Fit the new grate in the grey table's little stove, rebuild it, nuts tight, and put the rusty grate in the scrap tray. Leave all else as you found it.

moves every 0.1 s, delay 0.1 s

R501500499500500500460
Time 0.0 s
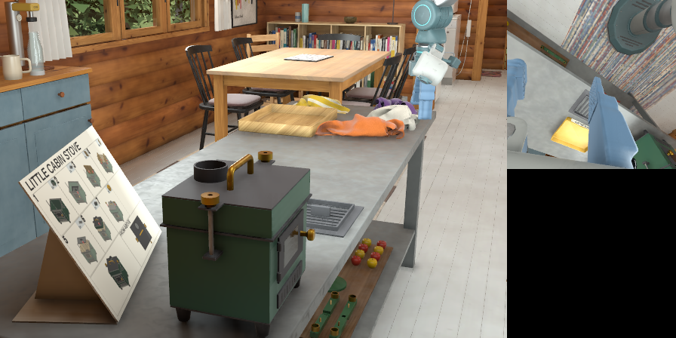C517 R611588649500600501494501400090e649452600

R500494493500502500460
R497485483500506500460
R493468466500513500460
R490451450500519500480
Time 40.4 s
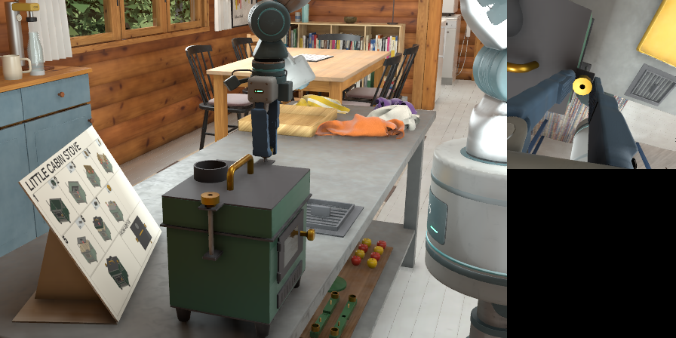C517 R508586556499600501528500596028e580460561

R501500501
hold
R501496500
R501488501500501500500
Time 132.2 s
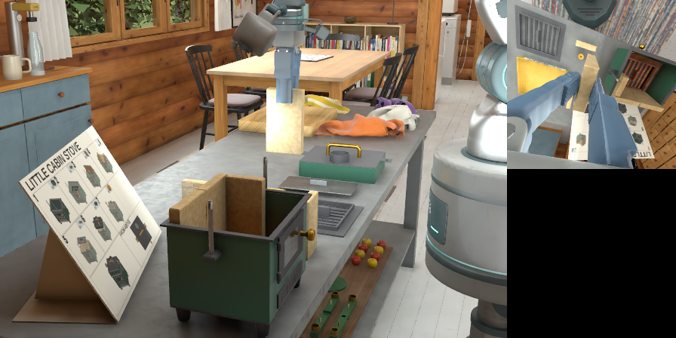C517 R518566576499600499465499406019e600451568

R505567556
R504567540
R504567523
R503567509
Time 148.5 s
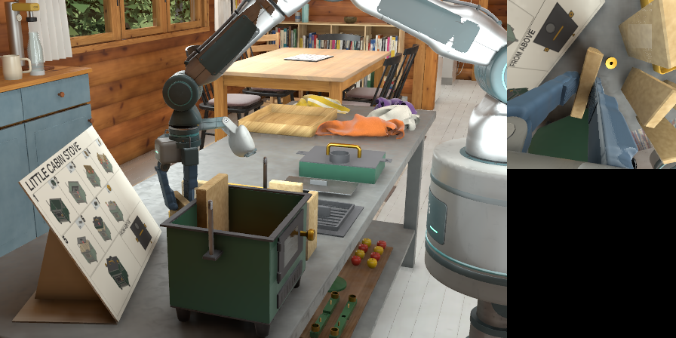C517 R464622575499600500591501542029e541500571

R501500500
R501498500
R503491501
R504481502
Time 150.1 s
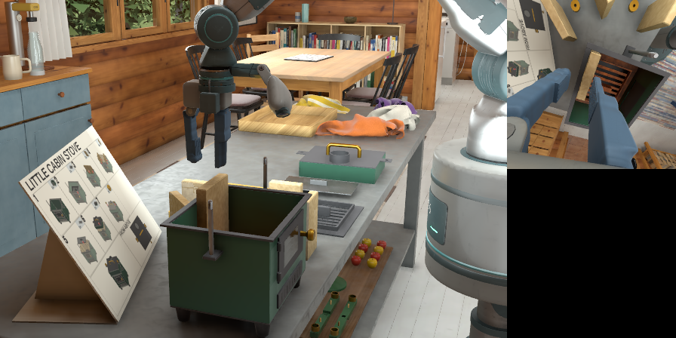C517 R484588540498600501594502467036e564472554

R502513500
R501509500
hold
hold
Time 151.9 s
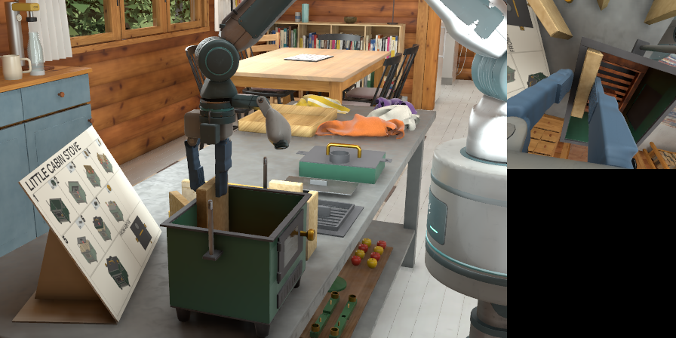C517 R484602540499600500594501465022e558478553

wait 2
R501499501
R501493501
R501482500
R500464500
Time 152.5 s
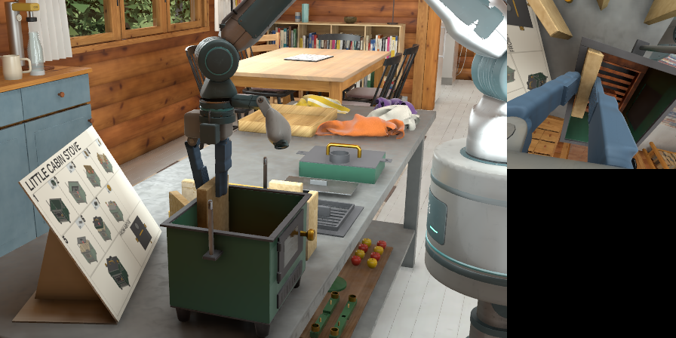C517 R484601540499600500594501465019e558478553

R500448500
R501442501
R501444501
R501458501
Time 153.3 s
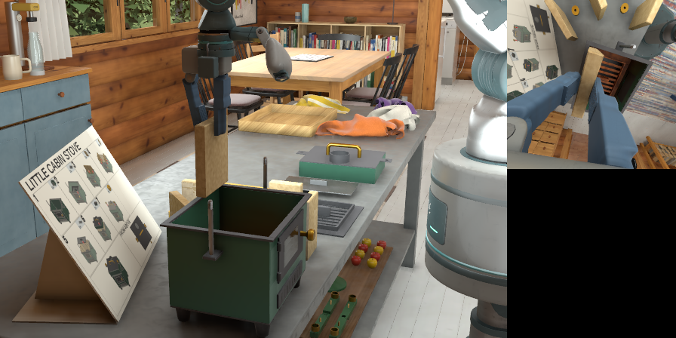C517 R483571540499600500594501465019e570467555

hold
hold
R503491510
R506484523
R509484543
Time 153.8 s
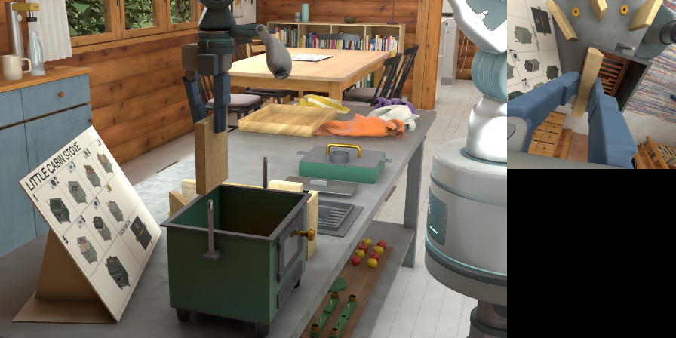C517 R484569542499600501594501465019e570467555

R512492558
R513497567
R513499570
R514499570
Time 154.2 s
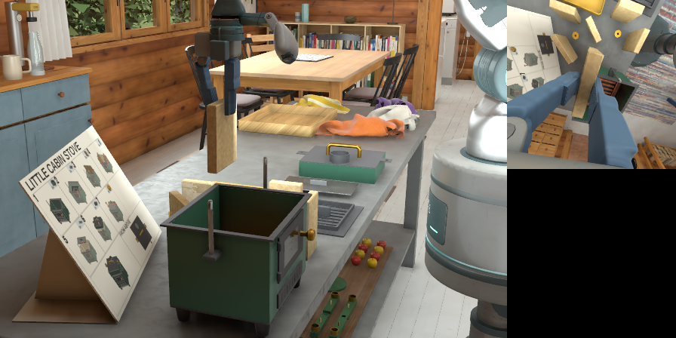C517 R488566565499600500594501465019e575462564

R514499570
R514498570
R514499570
R514500570
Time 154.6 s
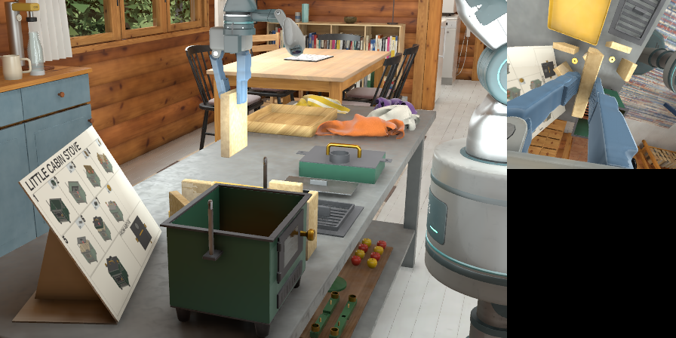C517 R494566593499600500594501465019e579461575

R513499569
R513499569
R513499569
R513499570
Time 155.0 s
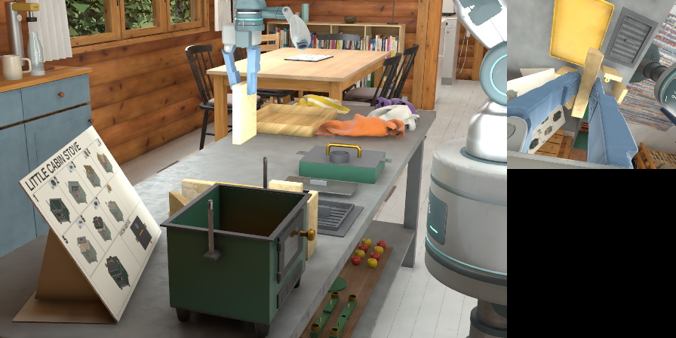C517 R499566621499600500594501465019e580462586

R513500569
R513507569
R513518569
R513537569
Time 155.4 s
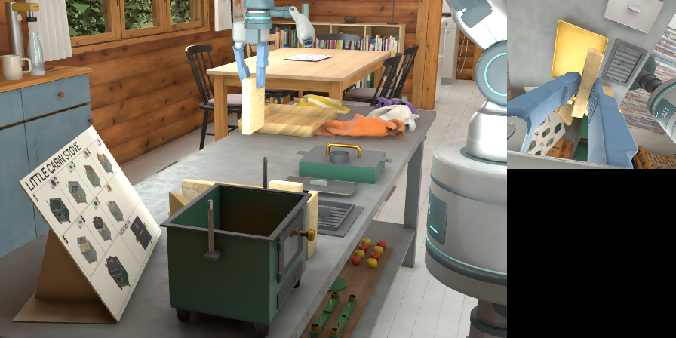C517 R505568649499600500594501465019e579466599

R513553569501499500500
R513565569
R513569567
R511570558
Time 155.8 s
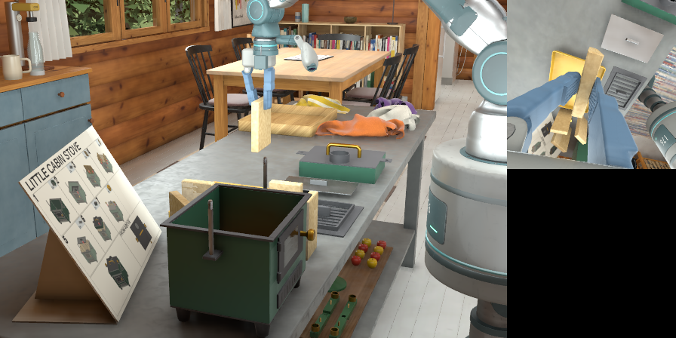C517 R510590678500600500594500466019e574481617

R509568546
R505557528
R503544512
R501527501
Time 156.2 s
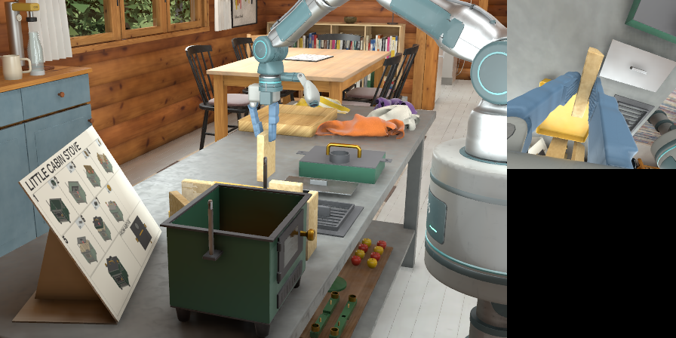C517 R514616695500600500594500466019e570502633

R500515499
R500506499
hold
hold
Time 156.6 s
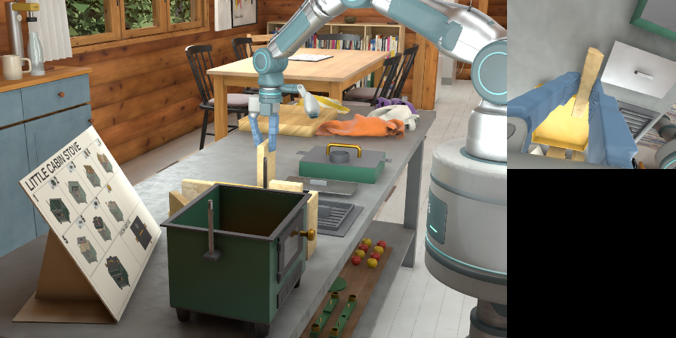C517 R514622695500600501594501466019e569507635

R501502499500500500516
hold
hold
hold
R501501498
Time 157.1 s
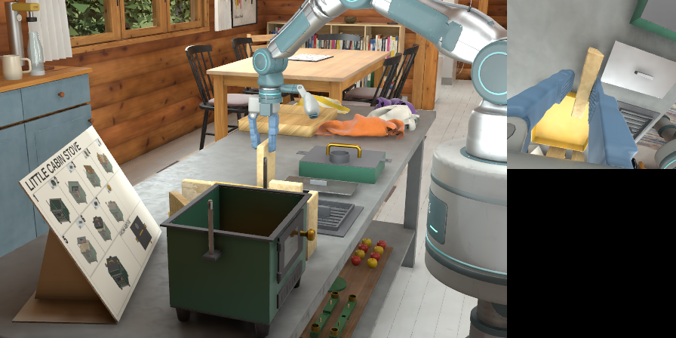C517 R514622695500600500594500466036e569507635

hold
R502495498
R503486498
R504470495501500500530
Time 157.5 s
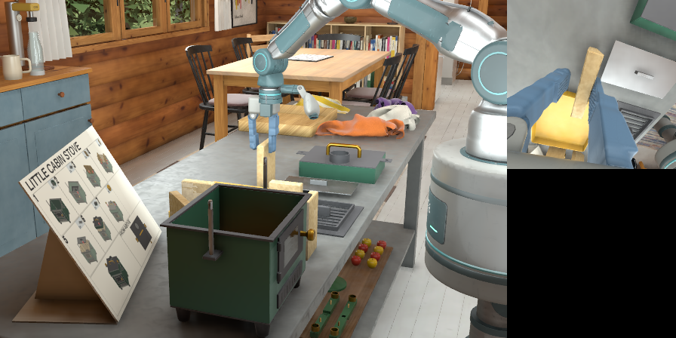C517 R514622694500600500594500466036e569507635

R503453490
R500439477500500500500
R498433459
R497435443
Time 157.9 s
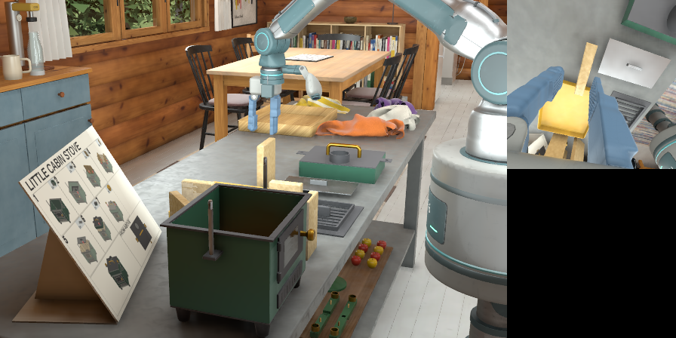C517 R514605691499600501594501466057e572494629

R497442434
R498457430
R498475429
R497490430
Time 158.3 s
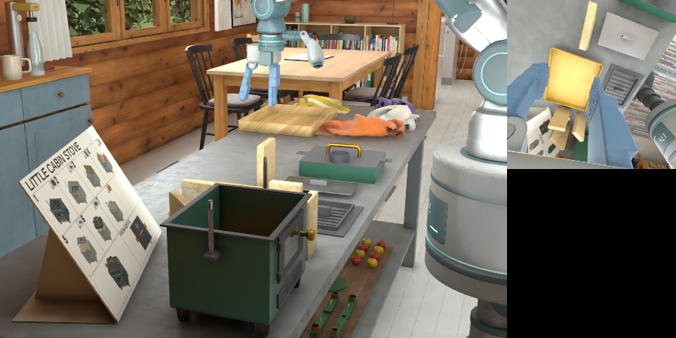C517 R513581666499600502594502466066e578473611

R497498430
R497501429
R497501429
R497501430
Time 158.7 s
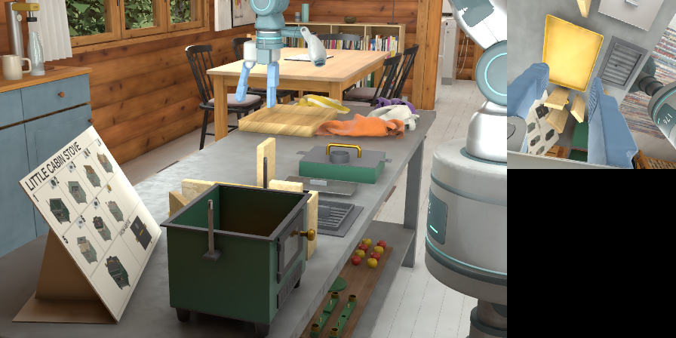C517 R511579639499600502594501466066e581465596

R497501430
R497501430
R497501429
R497501429
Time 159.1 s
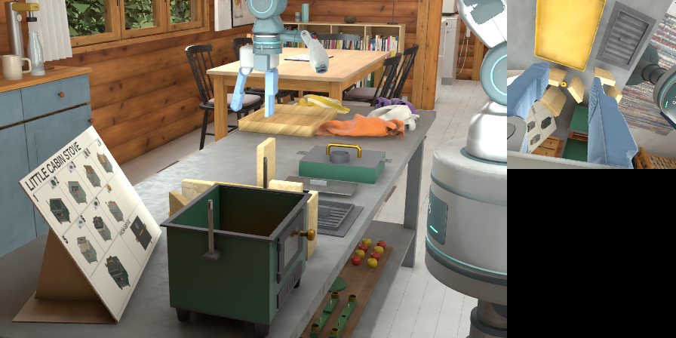C517 R509579611499600502594501466066e582460584

R497501430
R497501430
R497501430
R497501430
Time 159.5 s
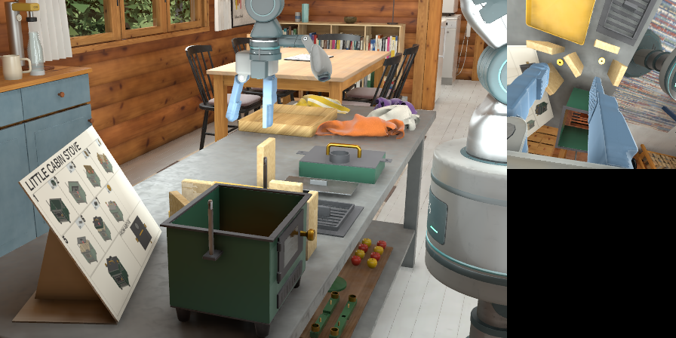C517 R507579583499600502594501466066e583458572

R497501430
R496501430
R496501430498500501500
R496503431
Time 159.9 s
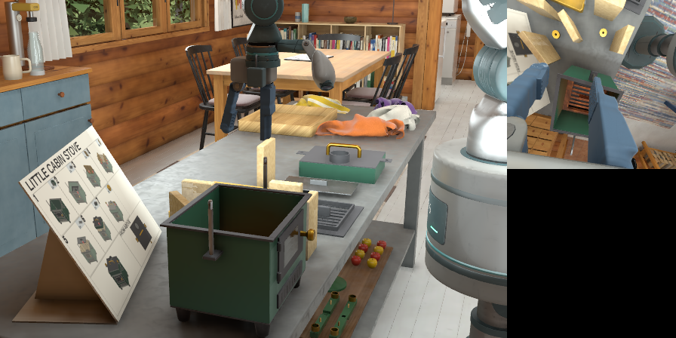C517 R505579555499600502594501466066e582459561

R497506431
R497516437499500500500
R497532447
R498541464
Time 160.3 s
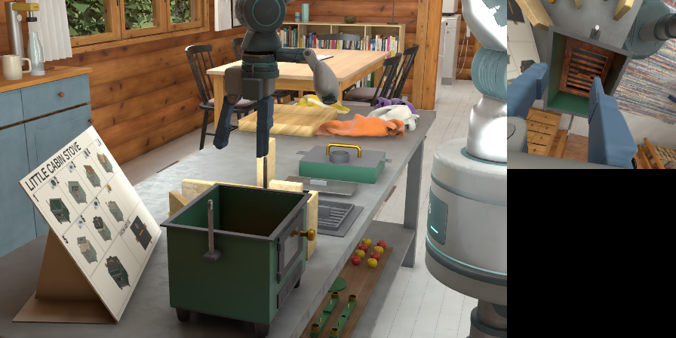C517 R503581528498600501594502465066e578462550

R499541481
R501530494
R502519500
R501509501
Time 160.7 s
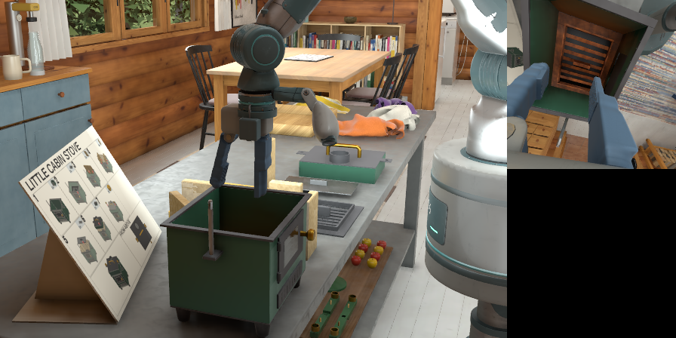C517 R502596518499600501594501465066e570469543

R501505501
hold
R501502501
hold
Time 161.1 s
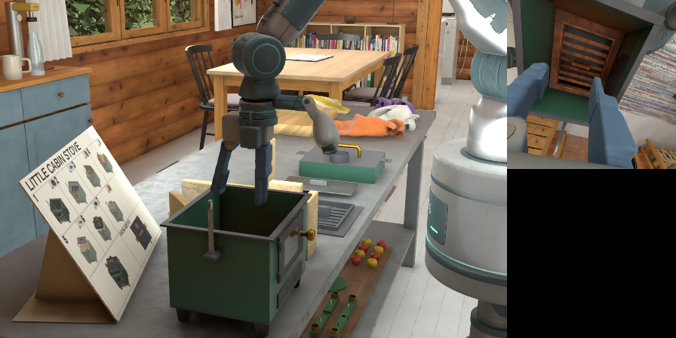C517 R502598518499600500594501465066e569470543

hold
hold
hold
R501514500
R500528500
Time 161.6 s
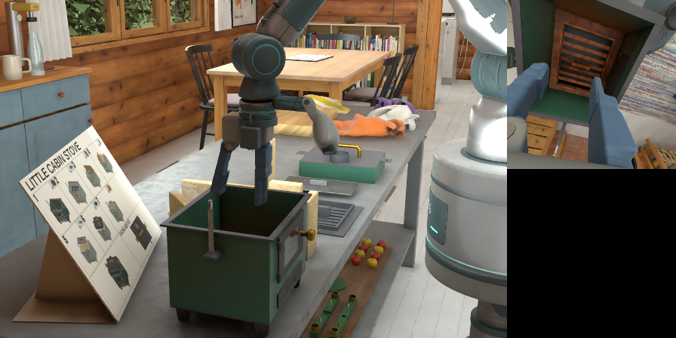C517 R502598518499600500594501465066e569470543

R500537501
R500536501
R502535501
R502534501
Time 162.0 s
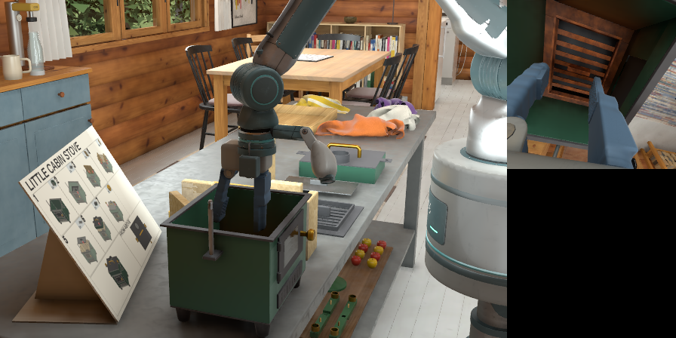C517 R502613518499600500594501465066e563477540

R501534501
R500533501
R499525502
R498514502
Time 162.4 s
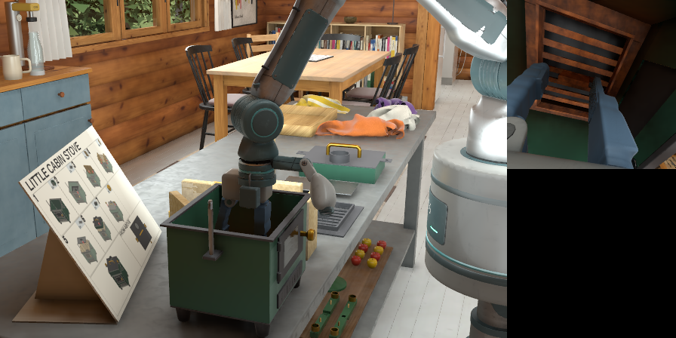C517 R502626518499600500594501465066e556485538

R498505502
hold
hold
R501500501500501500460
R501500501500501500460
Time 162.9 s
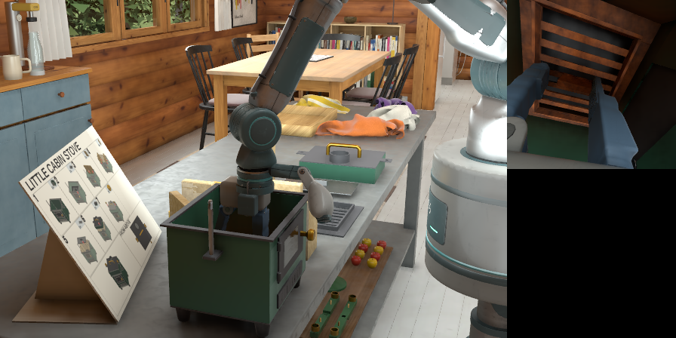C517 R501628519499600500594501465066e554487538

R501500501500500500460
hold
R501500500500500500460
R501500500500500500490
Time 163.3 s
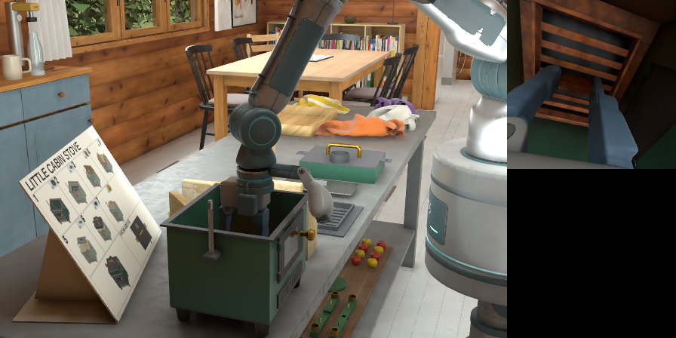C517 R501628519499600500594501465050e554487538

R501500500500500500490
R501497501500500500490
R500493501
R500486501
R499477501
R500461501
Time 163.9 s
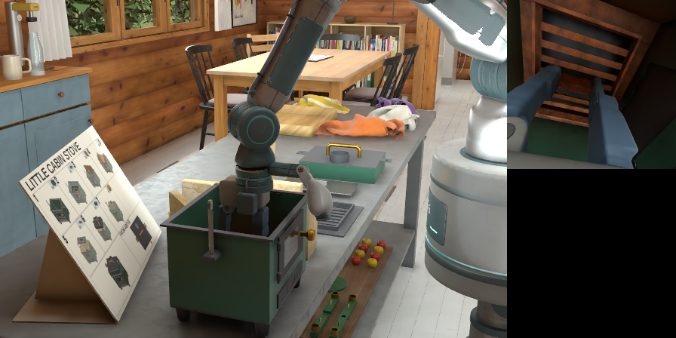C517 R501627519500600500594500465050e555487538

R500445501
R500437501
R501441501
R501456500
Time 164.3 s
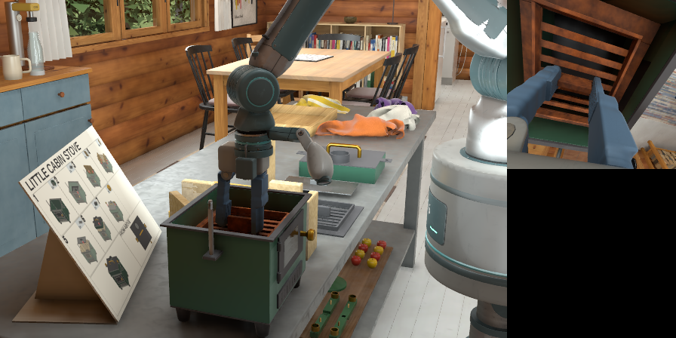C517 R501609519500600500594500465050e563476541

R500471500
R500485501
hold
R501496501
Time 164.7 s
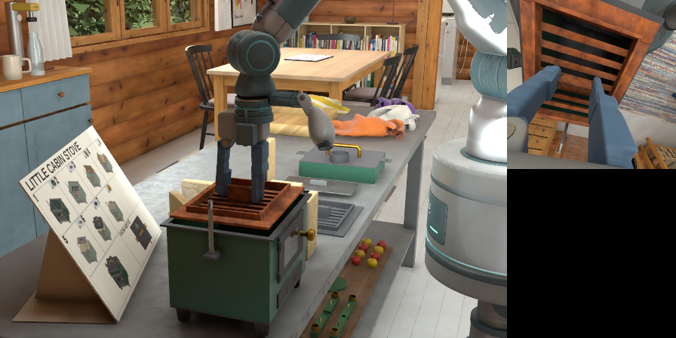C517 R501596519500600500594500465050e569470543

hold
hold
R501496501500500502500
R501495501
R501487501
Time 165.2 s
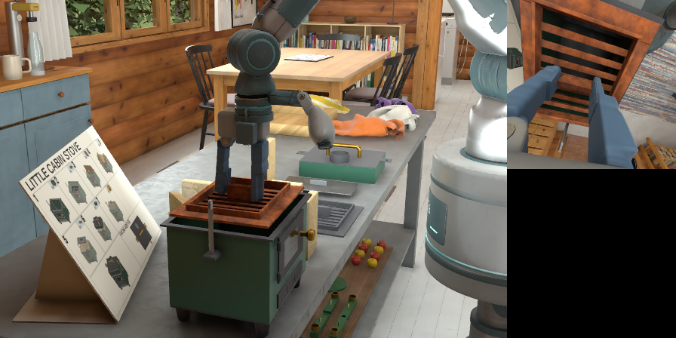C517 R501596519499600500594501465050e569470543

R500476502
R500460507
R499451515
R498457533
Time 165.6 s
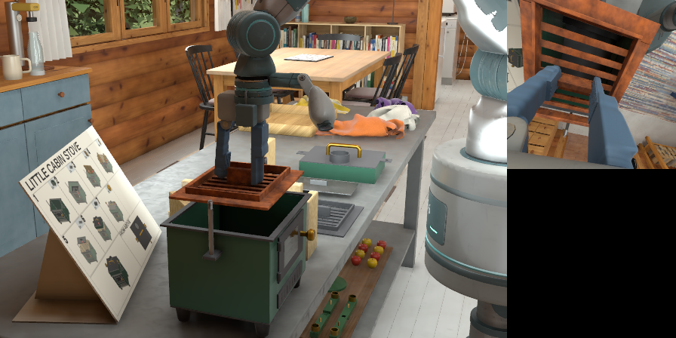C517 R501586520499600500594501465050e573467545

R497471550
R496487564
R495494569501501501500
R495497571
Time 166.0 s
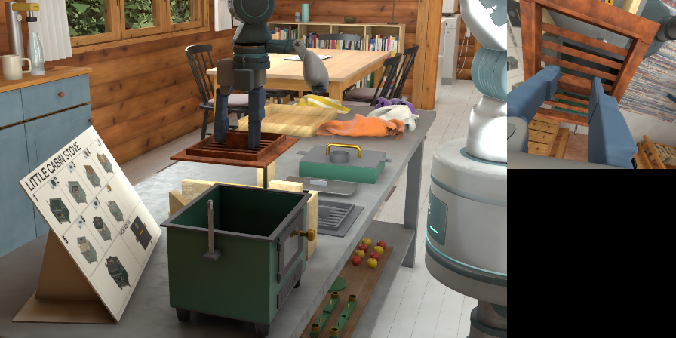C517 R499577540499600499594501465050e579461554

R496497570
R496497570
R496497571502501501500
R495497571
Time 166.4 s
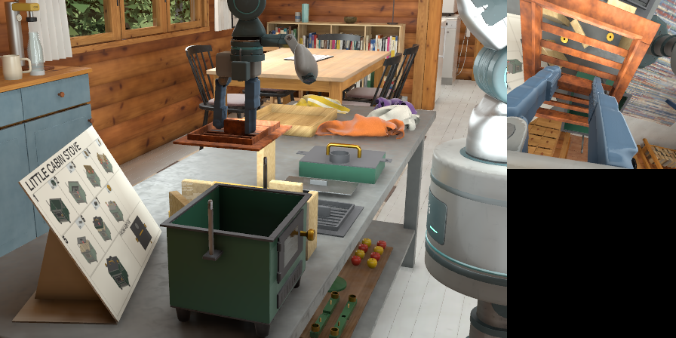C517 R497577568499600499594501465050e578460566

R495499570
R495507570501501502500
R495518570
R495536570
